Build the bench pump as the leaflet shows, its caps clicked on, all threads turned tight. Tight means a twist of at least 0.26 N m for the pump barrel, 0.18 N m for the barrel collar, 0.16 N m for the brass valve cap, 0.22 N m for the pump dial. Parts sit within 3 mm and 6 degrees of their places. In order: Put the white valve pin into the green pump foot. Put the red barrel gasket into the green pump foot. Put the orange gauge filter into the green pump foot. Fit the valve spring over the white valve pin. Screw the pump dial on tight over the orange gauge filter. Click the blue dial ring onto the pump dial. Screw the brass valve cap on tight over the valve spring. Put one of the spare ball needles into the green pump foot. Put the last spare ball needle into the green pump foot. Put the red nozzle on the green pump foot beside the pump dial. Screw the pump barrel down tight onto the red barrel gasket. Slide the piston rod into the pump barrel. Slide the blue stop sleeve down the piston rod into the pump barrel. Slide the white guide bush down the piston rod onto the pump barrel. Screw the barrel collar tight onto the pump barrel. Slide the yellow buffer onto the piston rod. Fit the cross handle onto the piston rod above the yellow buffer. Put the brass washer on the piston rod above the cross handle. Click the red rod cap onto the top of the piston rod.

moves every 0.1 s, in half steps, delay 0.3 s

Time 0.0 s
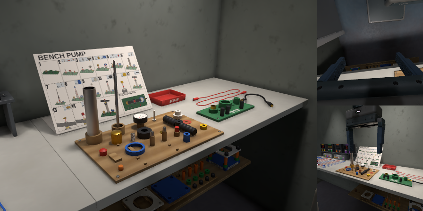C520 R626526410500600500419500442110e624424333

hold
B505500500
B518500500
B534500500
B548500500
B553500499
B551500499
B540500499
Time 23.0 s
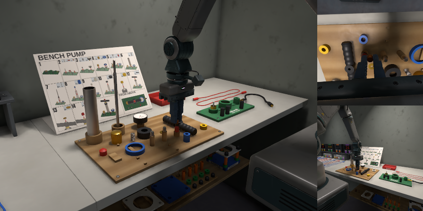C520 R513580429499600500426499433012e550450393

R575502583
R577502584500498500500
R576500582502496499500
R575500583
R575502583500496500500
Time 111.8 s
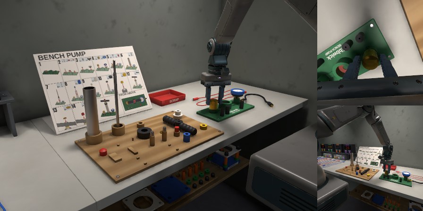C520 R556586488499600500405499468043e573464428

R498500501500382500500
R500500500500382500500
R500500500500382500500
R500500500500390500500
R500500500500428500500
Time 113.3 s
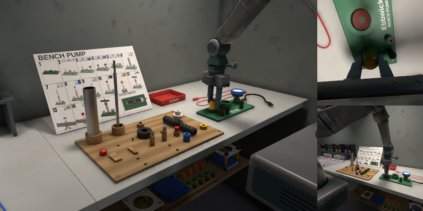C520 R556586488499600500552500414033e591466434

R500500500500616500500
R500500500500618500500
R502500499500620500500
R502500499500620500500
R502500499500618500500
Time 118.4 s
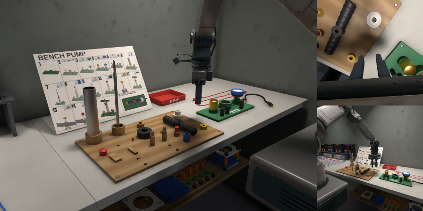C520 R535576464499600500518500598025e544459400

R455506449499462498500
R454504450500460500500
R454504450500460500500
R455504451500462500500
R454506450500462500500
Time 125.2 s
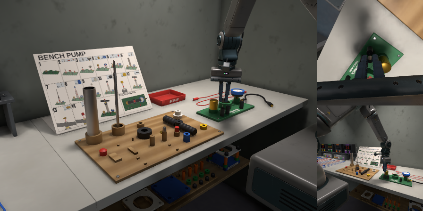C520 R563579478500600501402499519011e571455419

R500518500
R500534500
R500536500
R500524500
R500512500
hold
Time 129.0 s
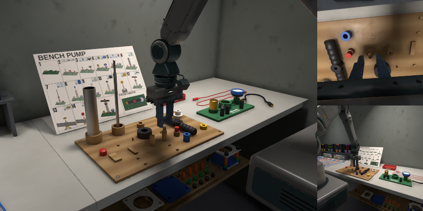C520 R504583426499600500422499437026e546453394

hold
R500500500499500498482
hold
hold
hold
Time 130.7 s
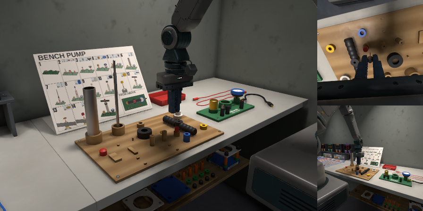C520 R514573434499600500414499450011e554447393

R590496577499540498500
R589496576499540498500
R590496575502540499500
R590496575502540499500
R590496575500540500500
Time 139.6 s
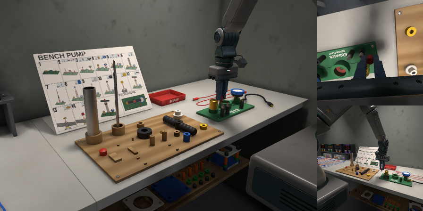C520 R561576475499600500416499446014e577451417

R587500572500506500500
R581504570
R557522549502504499500
R532538526
R509532509
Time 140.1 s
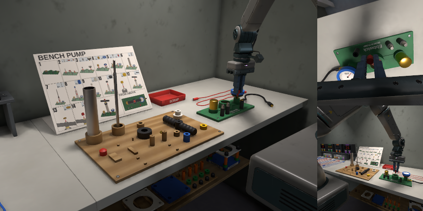C520 R583575494499600500413499450014e589457427

R501512502500500500500
hold
hold
hold
R500500500
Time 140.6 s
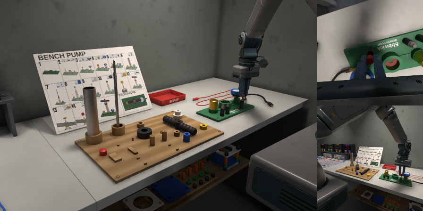C520 R589581499499600500412499452014e593464433

R500504500
R500512500
R498516501
R498516501
R500516500
R502518499
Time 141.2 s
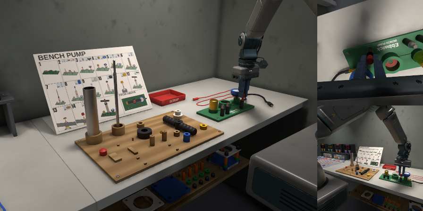C520 R589582499499600500412499452014e593464433

R500514500
R500506500
hold
hold
R500500500500500500512
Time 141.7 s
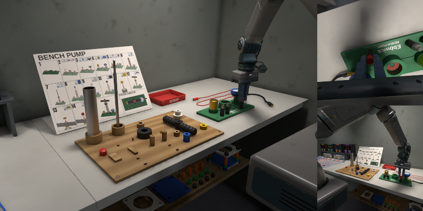C520 R589586499499600500412499452014e593467435

hold
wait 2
R499486498
R496460497
R476442488500494500500
R444444470500486500500
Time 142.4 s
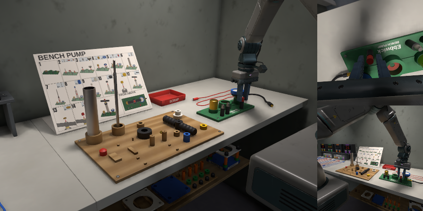C520 R589586499499600500412499452026e593467435

R417452457500480500525
R405456452500476500500
R405456452499476498500
R404458450497476499500
R403458451498476501500
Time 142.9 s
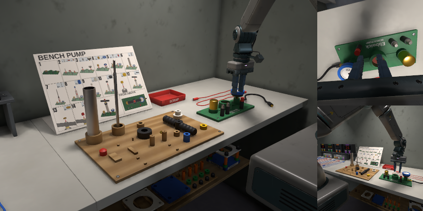C520 R579574494499600501417499445043e589458427

R403458451500476500500
R404458450500476500500
R403458451500476500500
R404458453500478500500
R405460452498478501500
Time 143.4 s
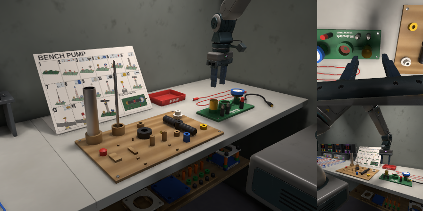C520 R555563481499600500431500428051e580449416

R403458451498476501500
R405458452500476500500
R403458451500476500500
R403458451500476500500
R404458453500476500500
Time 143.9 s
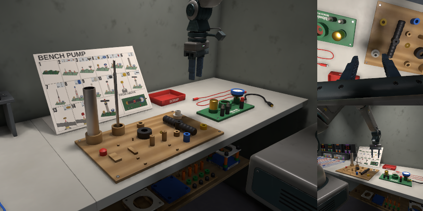C520 R530552468499600500447499415051e572445407

R405458452500476500500
R404460450500476500500
R403460451500476500500
R403458451498478501500
R403458451499478503500
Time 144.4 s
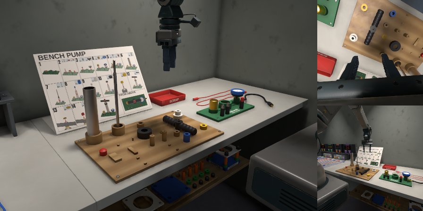C520 R506541455500600500466500406051e565445401

R404458453501476502500
R403460451500476500500
R404458453500476500500
R404458453500476500500
R403462451500476500500
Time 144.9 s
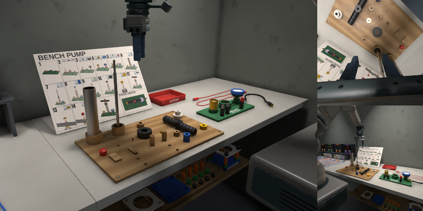C520 R481531442499600499487499401051e555449398

R400474450500476500500
R412506456500480500500
R435552466501484502500
R462592479501490502500
R485610492
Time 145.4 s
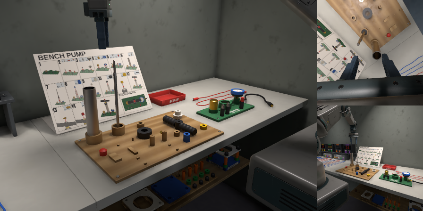C520 R457521429500600499508499400051e538462395

R495602498
R501582502
R501552502
R502524499
hold
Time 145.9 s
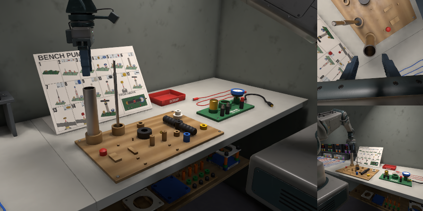C520 R447542424500600500516500401051e530472395

hold
hold
R500520500
R500540500497498499500
R501554502
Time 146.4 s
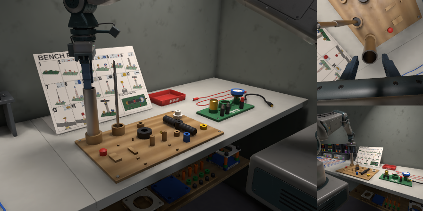C520 R447548424499600500516500401051e529473395

R499550503
R500536500
R499518498
R500506500
hold
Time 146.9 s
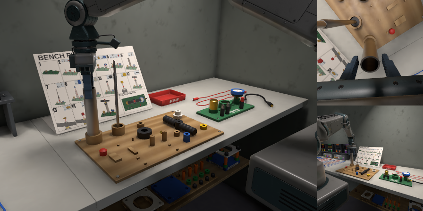C520 R447558424500600498517498401051e528477397

hold
R502500499500500500475
hold
R500498500
hold
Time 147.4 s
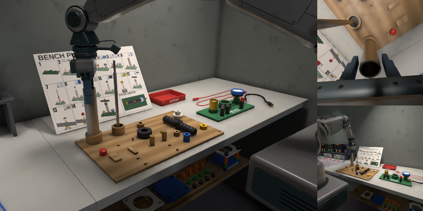C520 R447560424500600498517499401051e528478397

hold
hold
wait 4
R502472499
R502448499
R506432495500498500500
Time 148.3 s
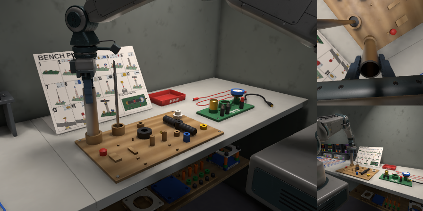C520 R447560424500600498517499401037e528478397

R516438483500494500500
R539456457500486500500
R566478441500480500500
R591492467500474500500
R602494510499470498500
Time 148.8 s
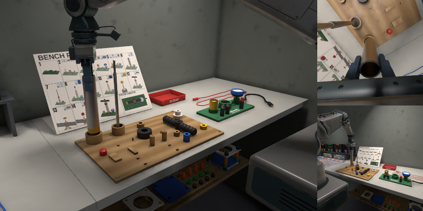C520 R448549423500600499518499402037e530472395

R604494550499472498500
R600494567500474500500
R596492572500474500500
R594492573500474500500
R594492573499474498500
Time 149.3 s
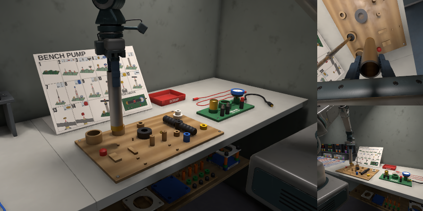C520 R470546420500600499540499408037e547453395

R594494573500474500500
R596494572500476500500
R596492572502476499500
R594492573502474499500
R594494573500474500500
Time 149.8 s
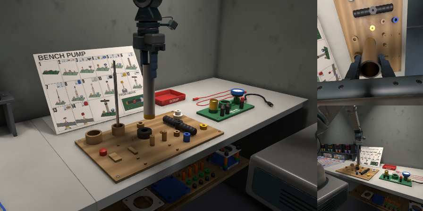C520 R494544439500600499560499420037e563446402

R594494573500476500500
R596492572500476500500
R593492571502474499500
R594492573502474499500
R594494573499474498500
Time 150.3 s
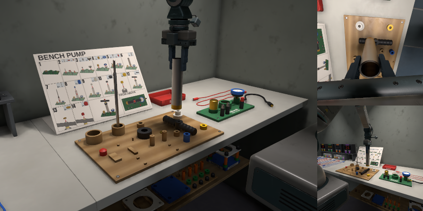C520 R518543458499600499576500435037e577443407

R595494570499476498500
R595494570500476500500
R593492571501474502500
R594492573500474500500
R594498573500474500500
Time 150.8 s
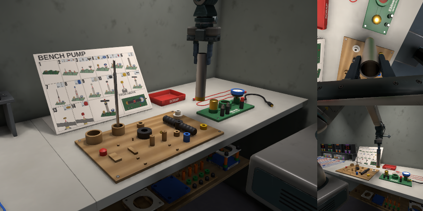C520 R542541477500600499589500454037e589445413

R587512568500476500500
R578530559502478499500
R550548540502486499500
R523552518
R505536504500498500500
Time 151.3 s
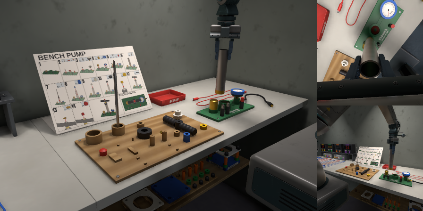C520 R565541496499600499597501475037e601450421

hold
R500500500
hold
hold
hold
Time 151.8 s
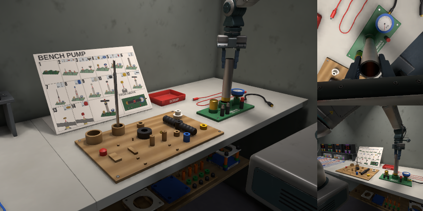C520 R572551501499600500598501481037e604456427

R499504498
R499510498500502500500
R500512500500516500500
R500508500500532500500
R500502500500540500500
R500500500500540500500
R500500500500540500500
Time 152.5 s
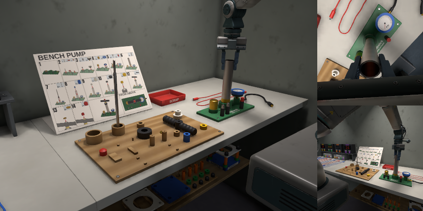C520 R572553501499600500597501477037e604456427

R500502500500538500500
R499500498500526500500
hold
hold
hold
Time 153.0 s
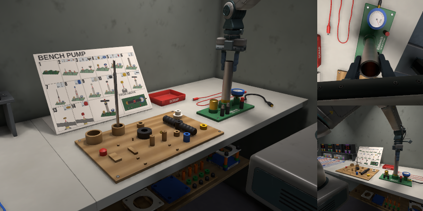C520 R572553501499600500584500445037e601456427

hold
hold
R500500500
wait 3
R502504499
R502510499
R500514500
R500512500500508500500
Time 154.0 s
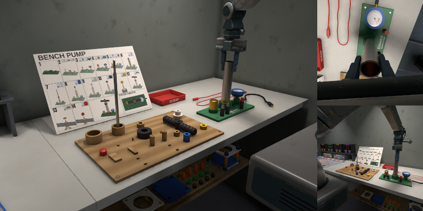C520 R572554501499600500581500441037e600456427

R499508498500546500500
R501504497500590500500
R501504497500614500500
R501504497500620500500
R501504497500620500500
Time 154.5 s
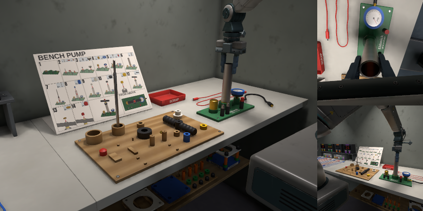C520 R572556501499600500574500432037e599457427

R501504497500620500500
R501504497500620500500e457498491
R501504497500622500500
R499504498499622498500
R499502498499620498500
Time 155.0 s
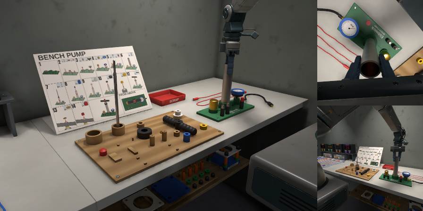C520 R572556501499600500481500402037e591455425

R499502498499620498500
R499502498499620498500
R499502498500620500500
R499502498500618500500
R499502498500618500500
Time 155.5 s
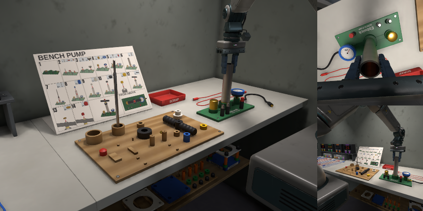C520 R572556501499600500405499468037e581456423

R497502499500618500500
R498502501500620500500
R498502501500618500500
R498500501500618500500
R498500501500618500500
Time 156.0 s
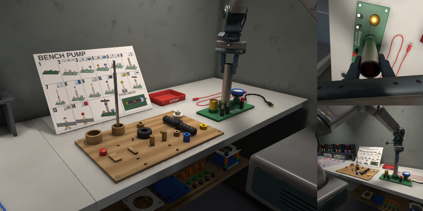C520 R571556501500600500425499566037e573458422

R501500502500620500500
R501500502500620500500
R501500502500618500500
R501500502500610500500
R500500500500572500500
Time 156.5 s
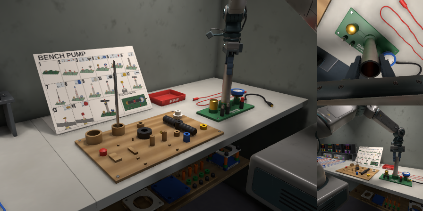C520 R571556501499600500520500598037e564462421

R500500500500530500500
hold
hold
R500500500500500500510
hold
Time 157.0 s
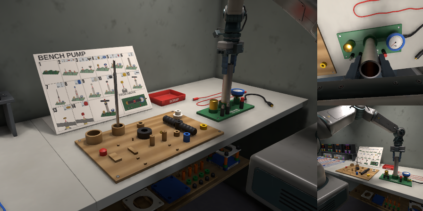C520 R571556501499600500581501559037e558465420

hold
hold
R501500502500492500500
R500500500500452500500
R502500499500410500500
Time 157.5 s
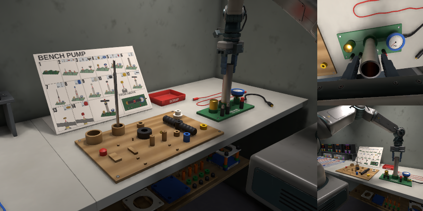C520 R571556501499600500581501558047e558465420

R501500497500386500500e525482501
R501500497500382500500
R499500498500382500500
R502500499500382500500
R500500500500382500500
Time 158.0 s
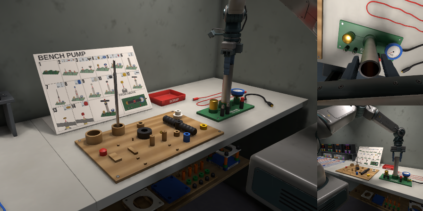C520 R572557501499600500541500591047e562463421

R500500500500382500500
R500500500500382500500
R500500500500382500500
R500500500500382500500
R500500500500380500500
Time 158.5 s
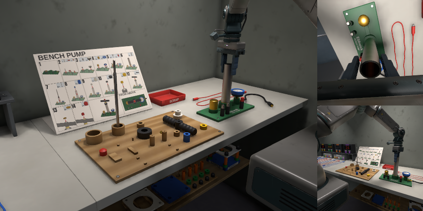C520 R571557501499600500442500581047e571458422

R500498500500380500500
R500500500500382500500
R500500500499382498500
R502500499499382498500
R500500500500382500500
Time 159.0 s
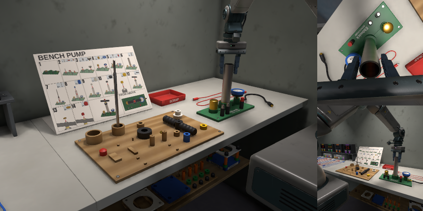C520 R572557501499600500400499500047e580456423

R502500499500382500500
R500500500500382500500
R500500500500382500500
R500500500500382500500
R500500500500382500500
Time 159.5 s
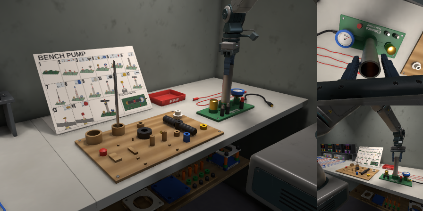C520 R572557501500600500459500409047e589455425

R500500500500382500500e526504507
R500502500500390500500
R499500498500428500500
R499500498500470500500
hold
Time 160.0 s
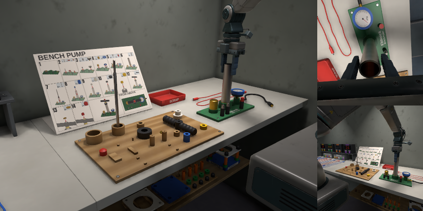C520 R572556501499600500558500419047e597456427

hold
R500500500500502500479
hold
hold
hold
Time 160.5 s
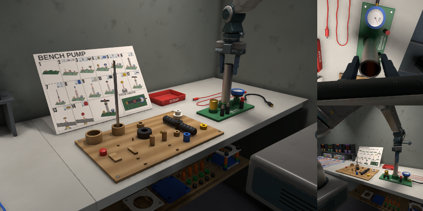C520 R572557501499600500581501442047e599456427

R500500500500508500500
R500500500500546500500
R500500500500590500500
R502500499500614500500
R502500499500618500500
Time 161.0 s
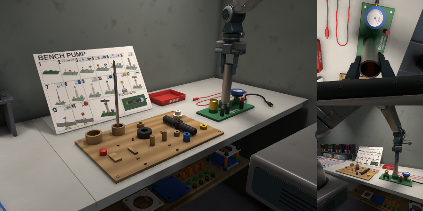C520 R572557501499600500581501441037e599456427

R502500499500618500500
R502500499500618500500
R502500499500618500500
R502500499500618500500
R502500499500620500500
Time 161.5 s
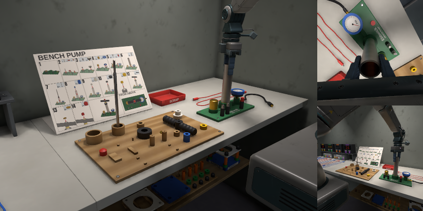C520 R572557501500600500501500400037e591455426

R501500497500620500500
R501498497500618500500
R501498497500618500500
R501498497500618500500
R501498497502618499500
